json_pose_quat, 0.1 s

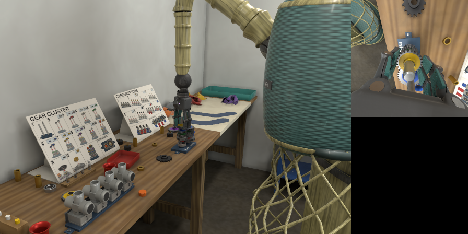R 425 -505 143, -1 0 -100, 62 -78 0, 55. Base. Camera 603 923 601, -10 -96 -28, -100 9 2
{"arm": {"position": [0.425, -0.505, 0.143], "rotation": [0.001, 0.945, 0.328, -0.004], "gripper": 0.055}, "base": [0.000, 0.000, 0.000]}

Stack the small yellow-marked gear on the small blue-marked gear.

{"arm": {"position": [0.425, -0.505, 0.140], "gripper": 0.065}}
